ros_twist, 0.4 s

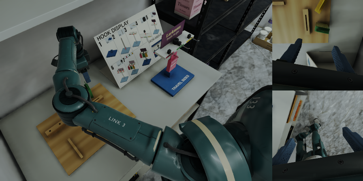R 330 -351 371, -3 2 -100, -37 -93 -1, 110. L 559 456 180, 0 -2 -100, 97 24 0, 70. Base. Camera 3 365 756, 56 -15 -81, -28 -96 -2

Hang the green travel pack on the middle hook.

right_twist: {linear: {x: 0.000, y: 0.000, z: 0.000}, angular: {x: 0.00, y: 0.00, z: 0.00}}
right_gripper: {position: 0.110}
left_twist: {linear: {x: 0.015, y: 0.034, z: -0.080}, angular: {x: 0.02, y: -0.01, z: 0.07}}
left_gripper: {position: 0.070}
cmd_vel: {linear: {x: 0.000, y: 0.000}, angular: {z: 0.000}}
